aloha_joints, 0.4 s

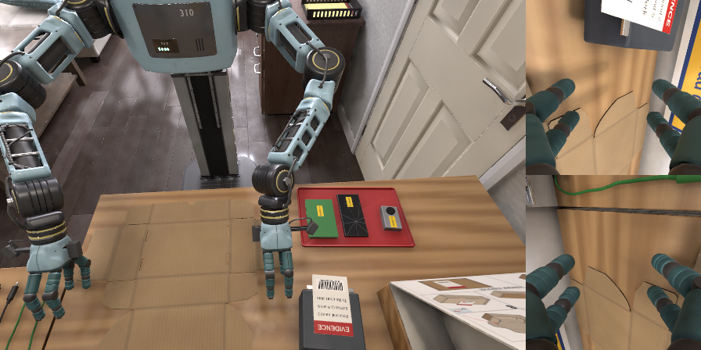R joints 77 32 -90 63 57 -46 -136, 723 -230 878, 63 0 -78, -78 0 -63, 72, tips 19 -44 131, 19 44 131, -19 44 131, -19 -44 131. L joints 77 34 -93 68 48 -43 -127, 723 219 880, 70 -1 -72, 72 -1 70, 72, tips 19 44 131, 19 -44 131, -19 -44 131, -19 44 131. Torso joints 683. Base. Camera 893 173 1478, -61 5 -79, 8 100 0
[1.340, 0.592, -1.619, 1.181, 0.842, -0.753, -2.213, 0.64, 0.019, 0.044, 0.131, 0.019, -0.044, 0.131, -0.019, -0.044, 0.131, -0.019, 0.044, 0.131, 1.340, 0.565, -1.571, 1.091, 0.992, -0.810, -2.376, 0.64, 0.019, -0.044, 0.131, 0.019, 0.044, 0.131, -0.019, 0.044, 0.131, -0.019, -0.044, 0.131, 0.683, 0.000, 0.000, 0.000]

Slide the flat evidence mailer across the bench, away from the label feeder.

[1.325, 0.574, -1.621, 1.146, 0.820, -0.725, -2.203, 0.65, 0.019, 0.044, 0.131, 0.019, -0.044, 0.131, -0.019, -0.044, 0.131, -0.019, 0.044, 0.131, 1.324, 0.547, -1.574, 1.058, 0.973, -0.780, -2.369, 0.64, 0.019, -0.044, 0.131, 0.019, 0.044, 0.131, -0.019, 0.044, 0.131, -0.019, -0.044, 0.131, 0.683, 0.000, 0.000, 0.000]
